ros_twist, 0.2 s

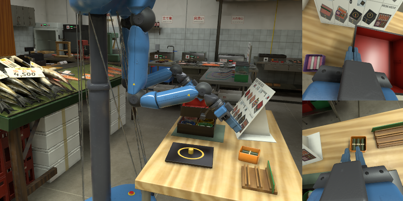R 470 -441 949, 62 -36 -69, -50 -87 0, 20. L 477 -9 975, 65 -28 -71, -42 -91 -2, 6. Base. Camera -138 -1411 1345, 21 94 -25, 98 -21 2

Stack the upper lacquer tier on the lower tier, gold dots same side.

right_twist: {linear: {x: 0.000, y: 0.000, z: 0.000}, angular: {x: 0.00, y: 0.00, z: 0.00}}
right_gripper: {position: 0.020}
left_twist: {linear: {x: -0.023, y: -0.081, z: -0.059}, angular: {x: 0.01, y: 0.02, z: -0.31}}
left_gripper: {position: 0.000}
cmd_vel: {linear: {x: 0.000, y: 0.000}, angular: {z: 0.00}}
